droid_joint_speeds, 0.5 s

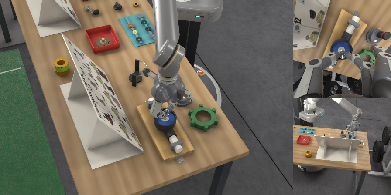R joints 18 43 28 78 -40 77 -154, 693 4 116, -4 3 -100, -81 59 5, 15, tips 0 -20 175, 30 95 177, 0 19 178, -30 97 176. Torso joints 720. Camera 1629 29 1272, -65 -7 -76, -14 99 3

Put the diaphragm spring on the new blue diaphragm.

[0.00, 0.04, -0.01, 0.02, 0.00, -0.07, 0.03, 1.00, 0.000, 0.000, 0.000, 0.000, 0.000, 0.000, 0.000, 0.000, 0.000, 0.000, 0.000, 0.000, 0.000]
